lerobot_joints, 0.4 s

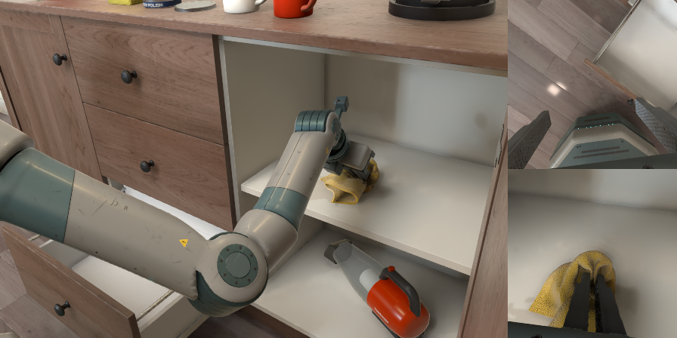R joints -21 52 51 88 41 -64 16, 392 -920 378, 49 -51 -70, -73 -68 -2, 8. L joints 91 15 -82 106 93 -97 91, 521 -12 509, 0 0 -100, 0 -100 0, 128. Torso joints 298. Camera -490 -606 912, 87 -7 -49, -11 -99 -6
{"right_j1.pos": -21.3, "right_j2.pos": 52.0, "right_j3.pos": 50.5, "right_j4.pos": 87.7, "right_j5.pos": 41.0, "right_j6.pos": -64.0, "right_j7.pos": 16.3, "right_grip.pos": 6, "left_j1.pos": 91.3, "left_j2.pos": 15.4, "left_j3.pos": -82.3, "left_j4.pos": 105.8, "left_j5.pos": 93.4, "left_j6.pos": -97.4, "left_j7.pos": 90.7, "left_grip.pos": 100, "t1.pos": 298.4}

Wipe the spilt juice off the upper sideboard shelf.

{"right_j1.pos": -16.4, "right_j2.pos": 53.1, "right_j3.pos": 42.0, "right_j4.pos": 90.2, "right_j5.pos": 38.9, "right_j6.pos": -65.1, "right_j7.pos": 19.6, "right_grip.pos": 3, "left_j1.pos": 91.3, "left_j2.pos": 15.5, "left_j3.pos": -82.3, "left_j4.pos": 105.7, "left_j5.pos": 93.5, "left_j6.pos": -97.4, "left_j7.pos": 90.6, "left_grip.pos": 100, "t1.pos": 298.0}
